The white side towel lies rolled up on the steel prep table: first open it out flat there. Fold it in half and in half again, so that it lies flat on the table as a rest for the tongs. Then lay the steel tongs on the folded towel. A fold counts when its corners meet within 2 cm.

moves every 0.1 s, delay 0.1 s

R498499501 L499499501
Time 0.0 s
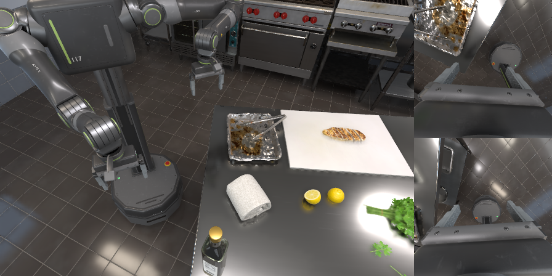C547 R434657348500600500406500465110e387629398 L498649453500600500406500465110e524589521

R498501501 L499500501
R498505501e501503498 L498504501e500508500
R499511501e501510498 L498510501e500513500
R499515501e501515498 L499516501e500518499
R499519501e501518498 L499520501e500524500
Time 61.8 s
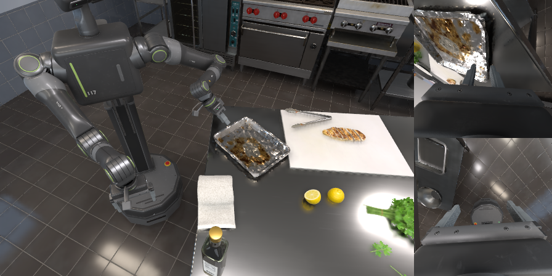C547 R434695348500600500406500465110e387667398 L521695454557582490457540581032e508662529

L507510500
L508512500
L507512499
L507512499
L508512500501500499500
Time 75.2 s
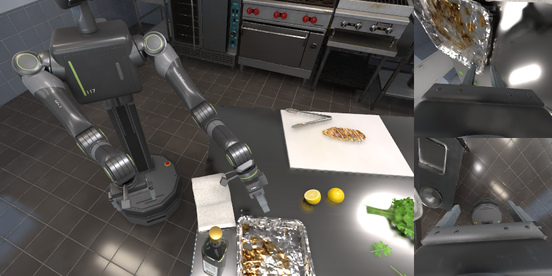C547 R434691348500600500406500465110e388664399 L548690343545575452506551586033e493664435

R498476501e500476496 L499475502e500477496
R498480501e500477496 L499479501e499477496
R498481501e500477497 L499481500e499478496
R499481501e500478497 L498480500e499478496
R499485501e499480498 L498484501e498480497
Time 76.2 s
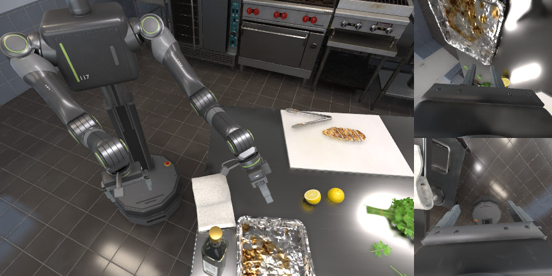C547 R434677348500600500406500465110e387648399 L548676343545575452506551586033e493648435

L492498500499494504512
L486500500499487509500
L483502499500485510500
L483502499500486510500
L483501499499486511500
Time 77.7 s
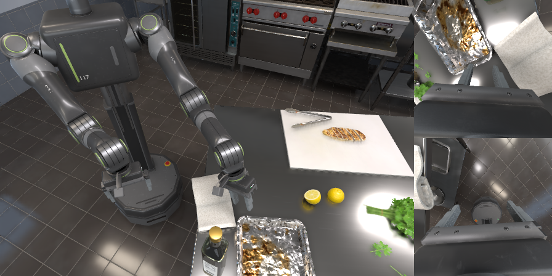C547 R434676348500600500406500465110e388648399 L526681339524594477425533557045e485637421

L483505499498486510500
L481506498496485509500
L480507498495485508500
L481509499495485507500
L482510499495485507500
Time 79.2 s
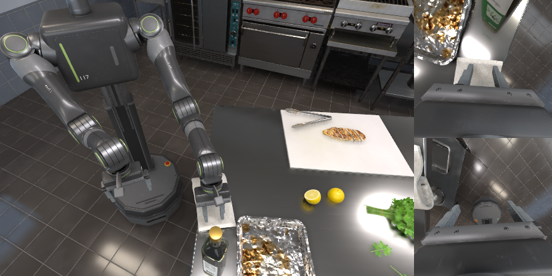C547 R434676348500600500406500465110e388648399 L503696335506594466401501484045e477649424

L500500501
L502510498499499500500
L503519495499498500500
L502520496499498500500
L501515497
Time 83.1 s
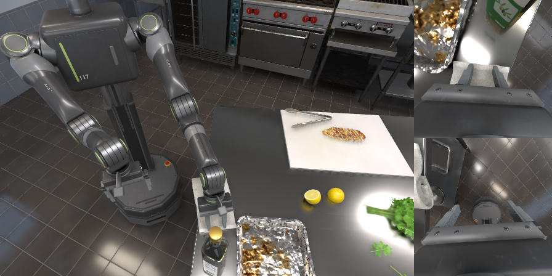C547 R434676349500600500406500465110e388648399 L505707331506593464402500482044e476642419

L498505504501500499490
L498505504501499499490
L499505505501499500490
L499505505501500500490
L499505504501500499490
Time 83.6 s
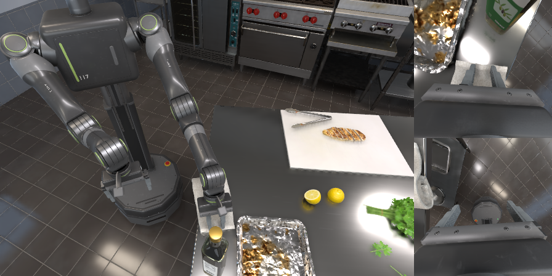C547 R434676349500600500406500465110e388648399 L505707331506593464402499482032e476642419

L499505505501500499490
L499505505501500500490
L499505505501500500490
hold
L499505505501500499492
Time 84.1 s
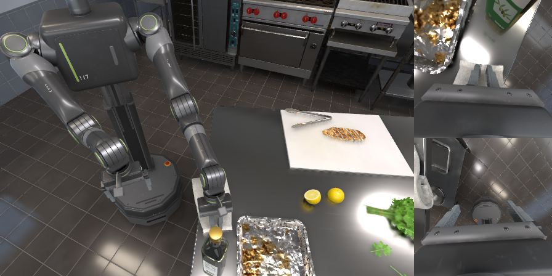C547 R434676349500600500406500465110e388648399 L505707331506593464402499482017e476642418

L499505505501500499492
L499505506501500500494
L499506506501500500494
L499506505501500500494
hold
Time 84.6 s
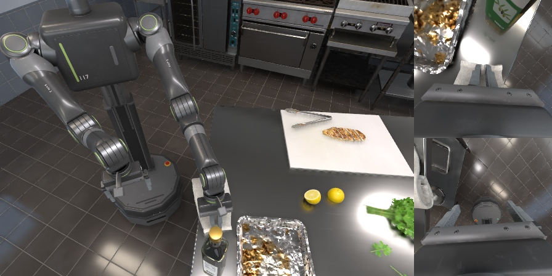C547 R434676349500600500406500465110e388648399 L505707331506593464402499482012e476642419

L499506506501500499495
L499506506501500499495
L499506506501500500495
hold
hold
L500494509500500500500
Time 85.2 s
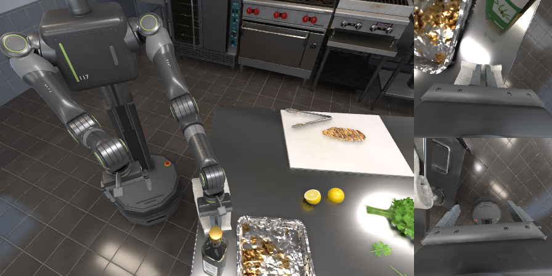C547 R434676349500600500406500465110e388648399 L505707331506593463402500482010e476643419

L500483514498500499500
L500474515496500499500
L500466516495500499500
L502461519494501499500
L506460524494503499500
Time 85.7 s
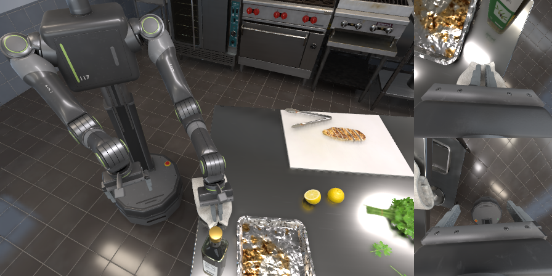C547 R434676348500600500406500465110e388648399 L506697336508591459402500482010e478654429

L511461529495505499500
L516464534495506500500
L518467537494507500500
L519468539494507500500
L519468539495507500500
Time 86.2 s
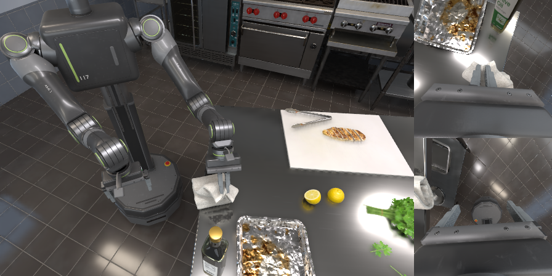C547 R434676348500600500406500465110e388648399 L513677353505586448400500490009e491659446

L520469540495507500500
L521472541494506500500
L522476543494505500500
L522478544494505500500
L522479544494504500500
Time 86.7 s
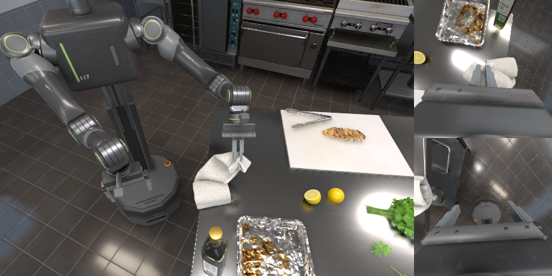C547 R434676348500600500406500465110e387648399 L525662375499580439400500501009e512651473

L522479544494504501500
L521479544494504501500
L520477541494504500500
L515471529490503501500
L510465516486502501500
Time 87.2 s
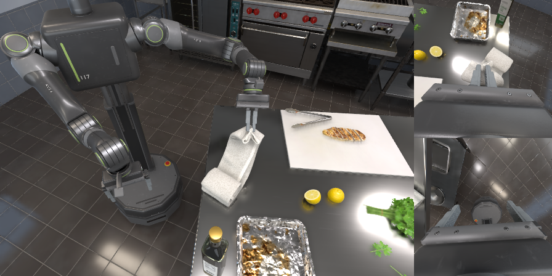C547 R434676349500600500406500465110e387648398 L538651398494572431400500509009e525624507

L505462504484501501500
L500460495482501502500
L498458491481501502500
L499460492482500502500
L499475496488500502500
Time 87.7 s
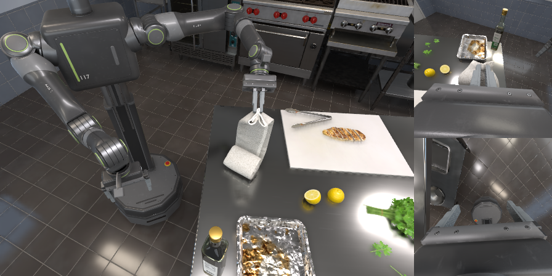C547 R434676348500600500406500465110e387648398 L541631400491548413401500511009e525596518

hold
L497497503
hold
hold
hold
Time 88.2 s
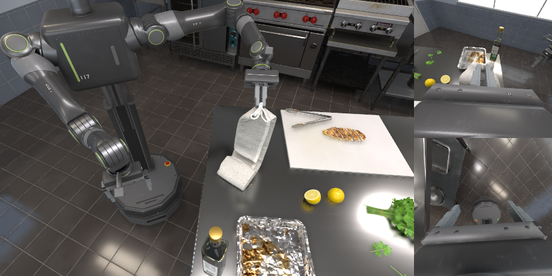C547 R434676348500600500406500465110e387648398 L541625398490539408401499510009e525593518

hold
hold
hold
hold
hold
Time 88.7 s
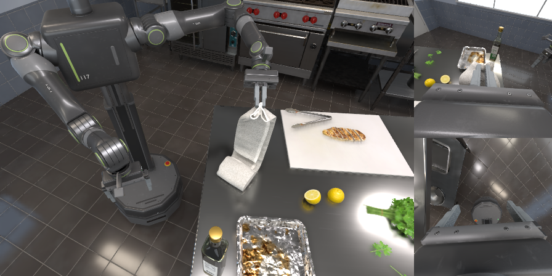C547 R434676348500600500406500465110e387648398 L541625398490539408401499511009e525593518

hold
hold
hold
hold
hold
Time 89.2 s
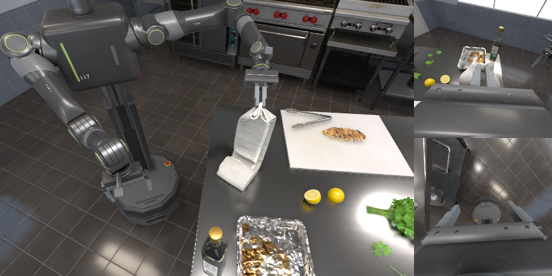C547 R434676348500600500406500465110e387648398 L541625398490539408401499511009e525593518

L498479492494499500500
L498460481489498500500
L498454477487497500500
L498455477487497500500
L497456476487497501500
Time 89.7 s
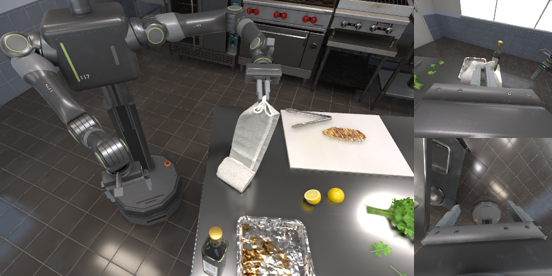C547 R434676348500600500406500465110e387648398 L541612390493527404400500508009e526600514

L497457476487497501500
L497460476488497500500
L496463476489497500500
L496465475490497500500
L496465475491496500500
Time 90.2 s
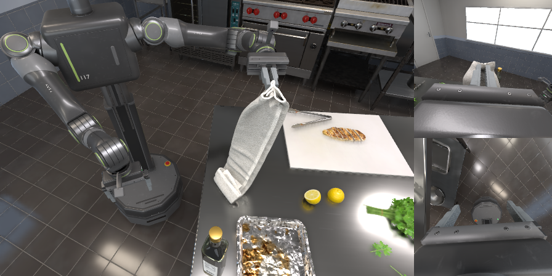C547 R434676348500600500406500465110e387648398 L541590376498505400400500502009e528615498

L496465475491496500500
L495467478491497499500
L496480487494498499500
hold
L499498503
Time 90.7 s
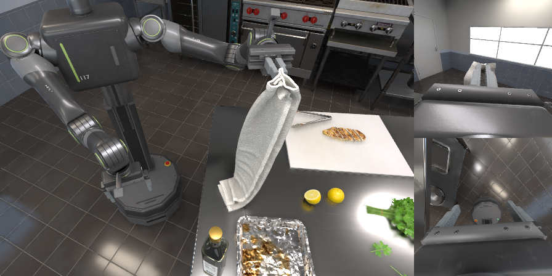C547 R434676348500600500406500465110e387648399 L539574363503490401400500497009e527622477

hold
hold
hold
L497499500
L497499500
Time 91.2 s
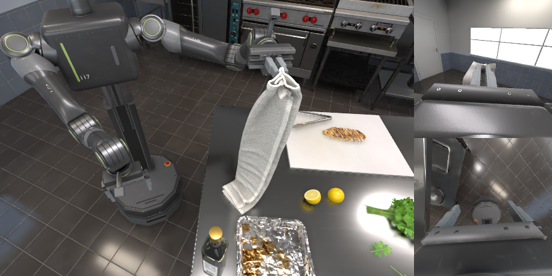C547 R434676349500600500406500465110e387648399 L540574364503490401400501497009e527622477

hold
hold
hold
hold
hold
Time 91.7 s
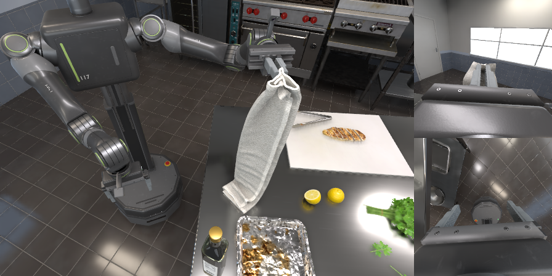C547 R434676348500600500406500465110e387648399 L540574363503490401400500497009e527622476

hold
hold
hold
hold
hold
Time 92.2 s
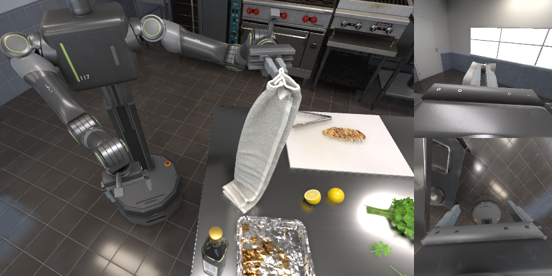C547 R434676348500600500406500465110e387648399 L540574363503490401400501497009e527622476

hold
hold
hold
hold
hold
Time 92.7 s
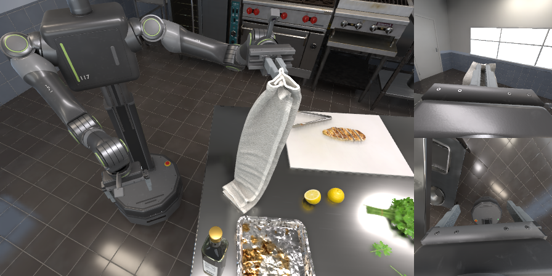C547 R434676348500600500406500465110e387648399 L540574363503490401400501497009e527622476

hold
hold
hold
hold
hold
L496488496499499500500
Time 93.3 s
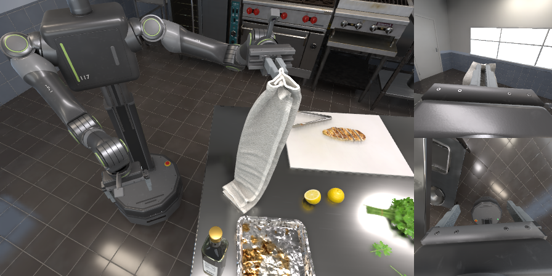C547 R434676348500600500406500465110e387648399 L540574363503490401400501497009e527622476

L494477490499498500500
L493474487500497500500
L493477486
L493482489
L494488491500502500500
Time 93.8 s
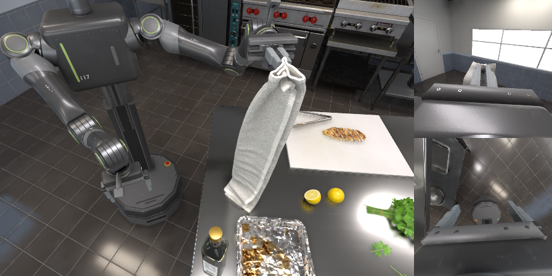C547 R434676348500600500406500465110e387648399 L537563357506489401400500494009e525620465

L495492491500504500500
L494495491499504500500
L495497495499503500500
hold
hold
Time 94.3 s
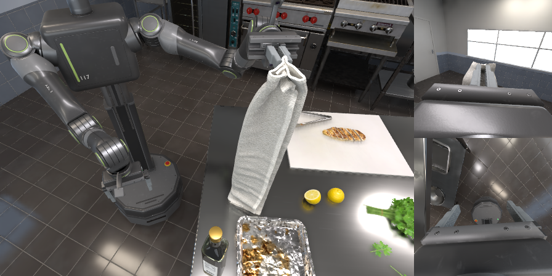C547 R434676348500600500406500465110e387648399 L536561352500489401400500500009e523618457

hold
hold
hold
hold
L497498501
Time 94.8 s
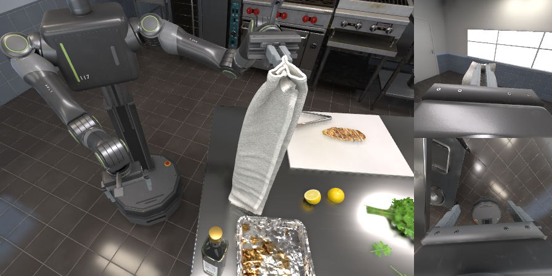C547 R434676348500600500406500465110e387648399 L536561353500489401400500500009e523618457

hold
hold
hold
hold
hold
hold
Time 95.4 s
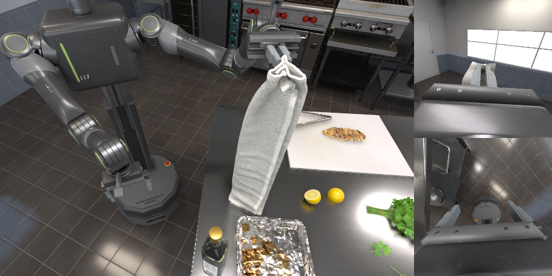C547 R434676348500600500406500465110e387648399 L536560353500489401400500500009e523618457

R498497501 L498499501
R498494501e501491497 Le498499499
R499490501e500487498 Le498497501
R499487502e500484498 L497499502e498496502
R498484502e500482497 Le498495503
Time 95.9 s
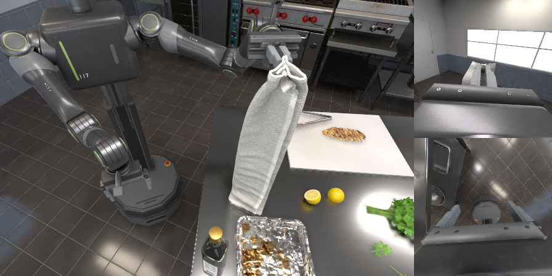C547 R434674348500600500406500465110e387646399 L536561352500489401400500500009e523617458

R498482501e500479497 Le497494503
R498481501e500478497 Le497493503
R498480501e500478497 Le497493503
R498480501e500478497 Le497493503
R498482501e500479497 Le497493502
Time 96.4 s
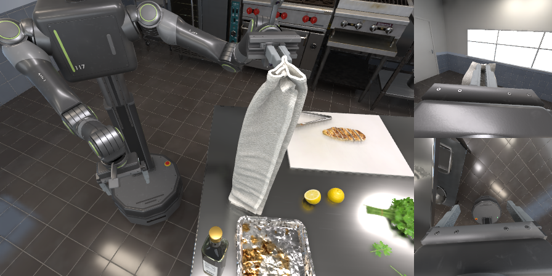C547 R434664348500600500406500465110e387636399 L536561352500489401400500500009e522613462

R498484501e500482497 Le497494501
R498487501e501485497 L498498501e497495499
R498491501e501488497 Le497497498
R498494501
hold
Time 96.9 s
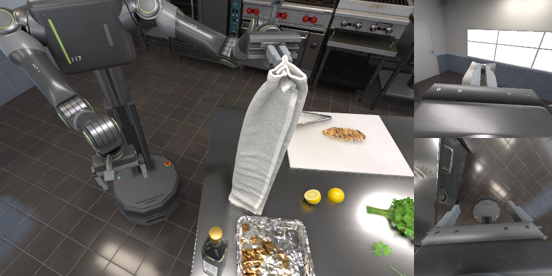C547 R434657348500600500406500465110e387628399 L536561353500489401400500500009e522610465

hold
hold
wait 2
L497498502
L498503507502500500500
L499516521507501500500
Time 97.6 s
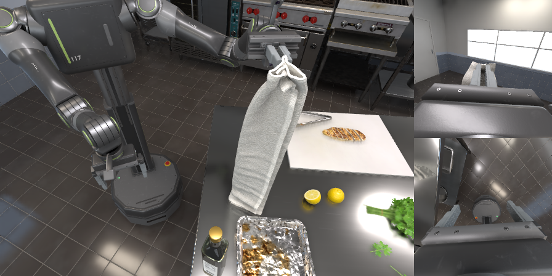C547 R434656348500600500406500465110e387628399 L536561353500489401400500500009e522610465

L500526533511501500500
L500530538513502500500
L500532538514502499500
L501534537516502498500
R498500500 L501535536518501498500
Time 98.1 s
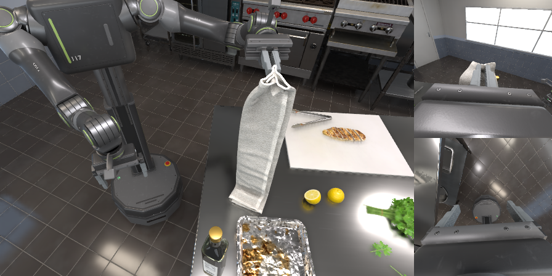C547 R434656349500600500406500465110e387628399 L537577371498512401400500502009e527605487

L500535535519501498500
L500534534519501499500
L501533534518500499500
L501533535518500499500
R498499501 L501533536519500499500
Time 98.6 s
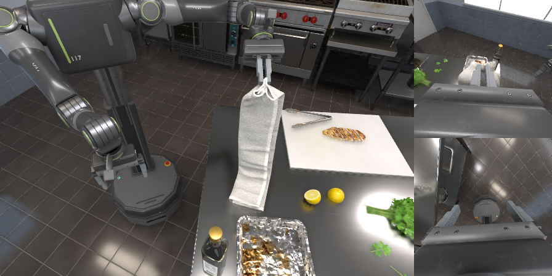C547 R434656348500600500406500465110e387628399 L538597389497545411400501504009e528588508

L501533536519501500500
L501534536518501500500
L502535537518500500500
L501535539518501500500
L501536541518501501500
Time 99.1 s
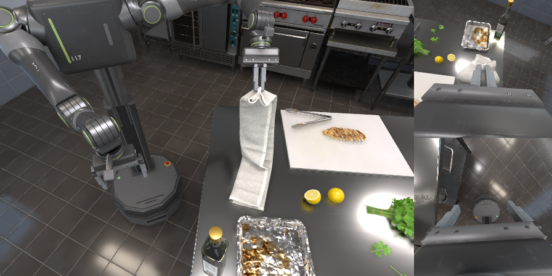C547 R434656348500600500406500465110e387628398 L540617408497573432400500505009e525570517

L501536541517501501500
L501536541515502501500
L501535542513502501500
L501535542512502501500
L500534541511502501500
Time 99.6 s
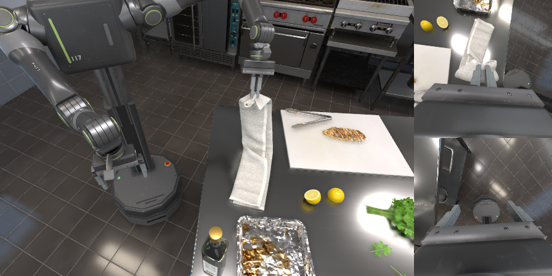C547 R434656348500600500406500465110e387628398 L542638428493589455400496507009e523561517

L500533541510502501500
L501533541508502500500
L501533540507502500500
L500533539506501500500
L500533538505501500500
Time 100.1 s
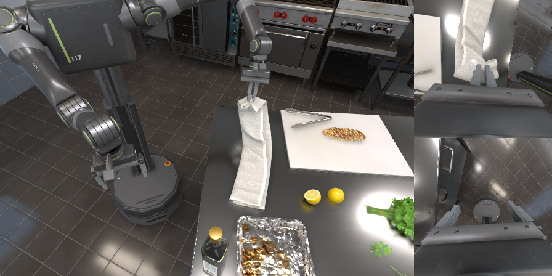C547 R434656348500600500406500465110e387628398 L544659449491595470401493510009e523568523

L501533538504502499500
L501533537504502499500
L501533536503501499500
L501532534502500498500
L501529531502500498500
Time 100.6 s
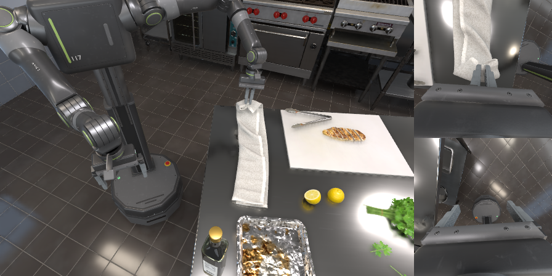C547 R434656348500600500406500465110e387628398 L545679469491597476401494512009e519583533

L501526528502500498500
L501526527501500497500
L501526527501500497500
L501526527501499497500
L501522522501499497500
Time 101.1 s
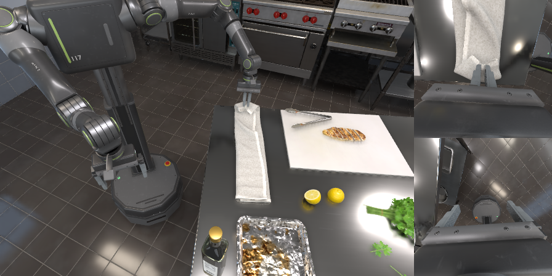C547 R434656348500600500406500465110e387628398 L547694484495597478401498511009e512596541

L500511512501500498500
L499501503
hold
hold
hold
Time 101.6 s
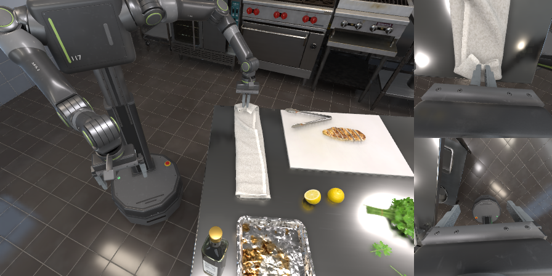C547 R434656348500600500406500465110e387628398 L547699488498598479401500511009e509601544

hold
L500498501
hold
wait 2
L499498501500500500540
L499498501500500500540
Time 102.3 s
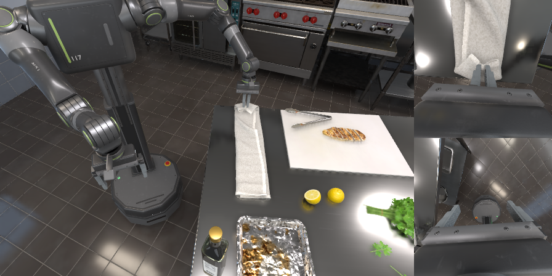C547 R434656348500600500406500465110e387628398 L548699488497598479401500511009e509601543

L498499501500500499540
L498499501500500499540
L498499501500500500534
L499498500
hold
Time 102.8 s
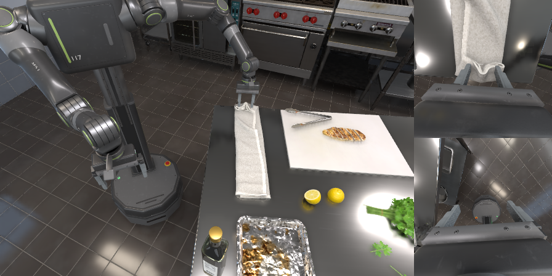C547 R434656348500600500406500465110e387628398 L547699488498598479401500511060e509601543

hold
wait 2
L498483497507503501510
L497469490513506503500
L497472474509504503500
L498483458501501502500
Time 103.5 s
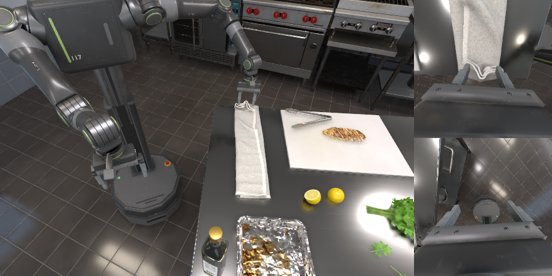C547 R434656349500600500406500465110e387628398 L547692486495599489401496515060e513596540

L497491450496500501500
L497495448495499500500
L497496448495499500500
L497496448495499499500
L497497447496499499500
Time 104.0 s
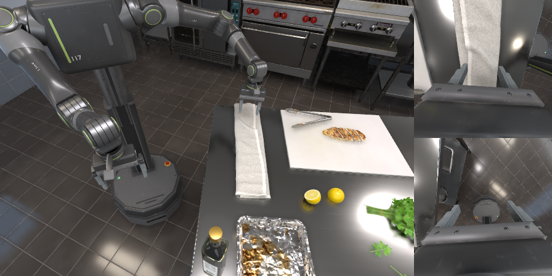C547 R434656348500600500406500465110e387628398 L547687459493599485401495515070e515611528

L497498447497499499500
L496503448497498499500
R499499501 L496509450498497499500
L496513451499496499500
L496515452499496498500
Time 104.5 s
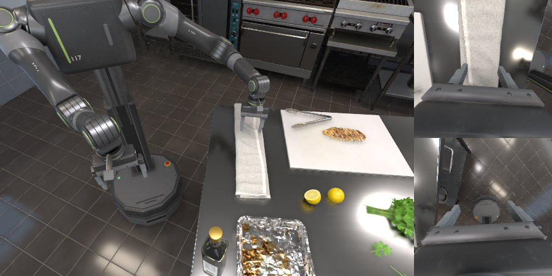C547 R434656348500600500406500465110e387628398 L546689430495598479401497512070e512630505

L496517452498497498500
L497518455497498498500
L497520470
L498522487
L499522497
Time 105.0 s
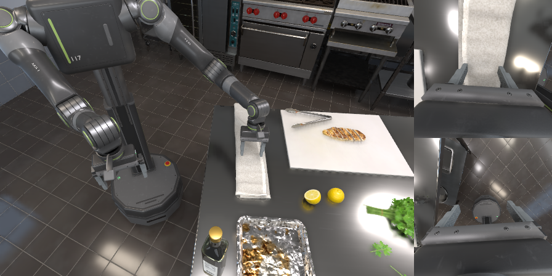C547 R434656348500600500406500465110e387628399 L544700405498597476400499507070e505641480

L499520499
L499512500
L498503501500500499500
hold
hold
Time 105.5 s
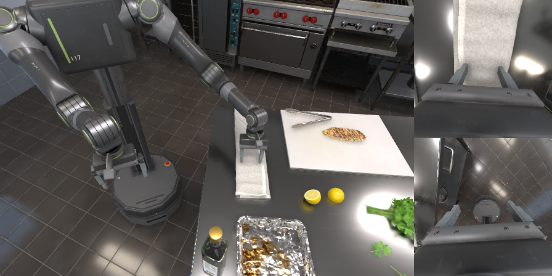C547 R434656349500600500406500465110e387628399 L545707404499597476400500508070e502642476

hold
hold
L494502493499500500500
L490502484499501500500
L488502479499502501500
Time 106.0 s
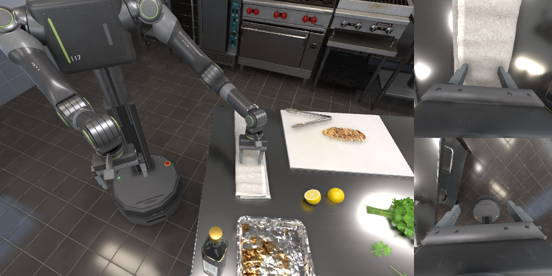C547 R434656349500600500406500465110e387628398 L544707402499597475400501508070e502643475

L487502479
L487502480499501500500
L487501482
L492490493500501501500
L497479503
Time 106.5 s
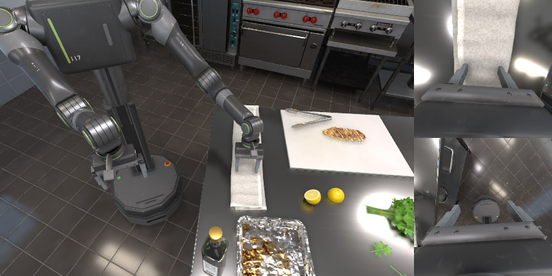C547 R434656348500600500406500465110e387628398 L538707391497597474401500511070e499643466

L500472508501500500500
L500472509
L499482506
R497499501
hold
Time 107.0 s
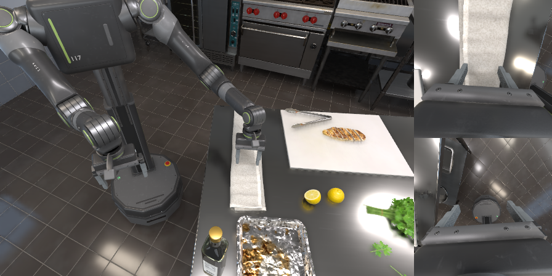C547 R434656349500600500406500465110e388628399 L538696394497597476401500511070e502641470

hold
hold
hold
L504494523501500500460
L509490546
